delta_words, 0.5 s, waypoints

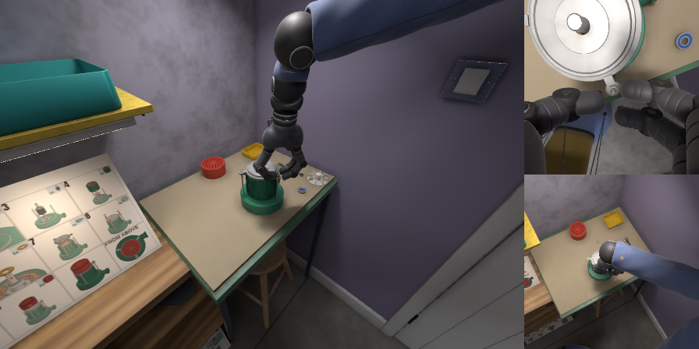R 50 372 492, -3 100 3, 94 2 33, 11, tips 0 -18 158, 15 18 161, -15 14 159. Base. Head -8 36. Camera 534, 0 59 80, 100 0 0

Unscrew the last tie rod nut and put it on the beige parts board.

R left 7 away 1 tipnear 2 cw 55 tipleft 2 open 1t500500500i500499500m500502501 B500500500 E500500
